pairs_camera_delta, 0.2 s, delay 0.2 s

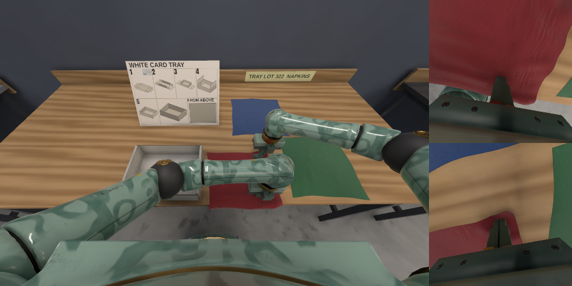R 213 50 651, -1 58 82, 100 1 0, 1. L 165 194 547, 0 59 81, 100 0 0, 0. Base. Head 0 54. Camera 571, 0 -58 -81

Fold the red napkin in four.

R: position x=+1 y=+23 z=-15 rotation rx=-0.3 ry=+0.0 rz=+0.1 grip=+5 | L: position x=+0 y=+23 z=-15 rotation rx=-0.2 ry=-0.1 rz=+0.1 grip=+4 | base forward=+0 left=+0 turn_left=+0.0
